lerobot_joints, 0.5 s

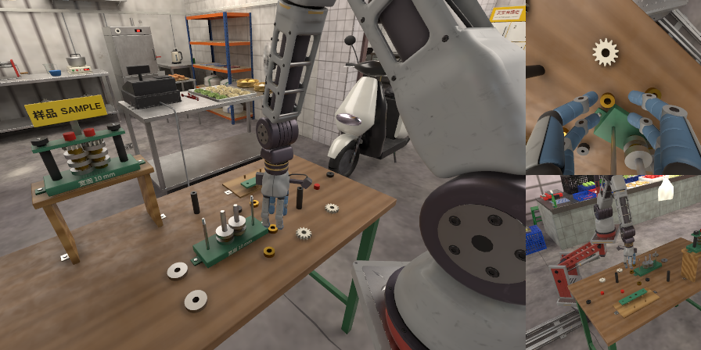R joints 55 36 128 1 16 -136, 500 -351 61, 1 0 -100, 18 98 0, 42, tips 19 -29 146, 18 29 146, -18 29 147, -18 -29 147. Torso joints 460. Base. Camera 501 223 516, 5 -87 -49, -100 -5 -2
{"j1.pos": 55.5, "j2.pos": 35.5, "j3.pos": 127.8, "j4.pos": 0.9, "j5.pos": 16.5, "j6.pos": -136.0, "grip.pos": 33, "thumb_x.pos": 18.8, "thumb_y.pos": -28.8, "thumb_z.pos": 146.1, "index_x.pos": 18.4, "index_y.pos": 29.2, "index_z.pos": 146.3, "middle_x.pos": -18.4, "middle_y.pos": 28.9, "middle_z.pos": 146.7, "ring_x.pos": -18.4, "ring_y.pos": -29.0, "ring_z.pos": 146.7, "t1.pos": 459.9, "forward.pos": 0.0, "left.pos": 0.0, "turn_left.pos": 0.0}

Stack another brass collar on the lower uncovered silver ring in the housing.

{"j1.pos": 57.1, "j2.pos": 38.9, "j3.pos": 126.7, "j4.pos": -0.6, "j5.pos": 14.0, "j6.pos": -143.6, "grip.pos": 34, "thumb_x.pos": 18.1, "thumb_y.pos": -29.6, "thumb_z.pos": 145.9, "index_x.pos": 18.4, "index_y.pos": 29.1, "index_z.pos": 146.2, "middle_x.pos": -18.4, "middle_y.pos": 28.7, "middle_z.pos": 146.7, "ring_x.pos": -18.4, "ring_y.pos": -28.7, "ring_z.pos": 146.7, "t1.pos": 459.9, "forward.pos": 0.0, "left.pos": 0.0, "turn_left.pos": 0.0}
